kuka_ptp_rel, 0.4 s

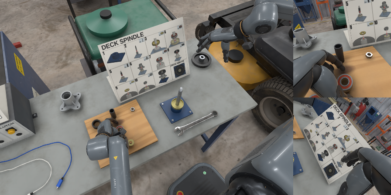R joints 36 93 -26 123 -96 60 -155, 481 -199 248, 1 0 -100, 94 35 1, 96, tips 17 -13 122, 29 106 123, 6 107 125, -18 107 121. L joints -2 56 -15 114 58 -50 34, 523 273 27, -7 -45 -89, -100 2 7, 39, tips 17 -8 124, 27 -82 125, 6 -44 75, -13 -40 67. Torso joints 728. Base. Camera 183 351 822, 43 -30 -85, -59 -81 -1

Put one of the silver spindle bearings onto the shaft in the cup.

R: PTP_REL {A1 0.07, A2 -0.08, A3 -0.04, A4 -0.01, A5 -0.06, A6 0.08, A7 0.03}
L: PTP_REL {A1 0.06, A2 -0.02, A3 -0.04, A4 -0.13, A5 0.06, A6 0.04, A7 -0.09}
L: GRIP(33.1)
L: SET_thumb({thumb_x 0.3, thumb_y -3.5, thumb_z 0.0})
L: SET_index({index_x 0.0, index_y 5.6, index_z 0.1})
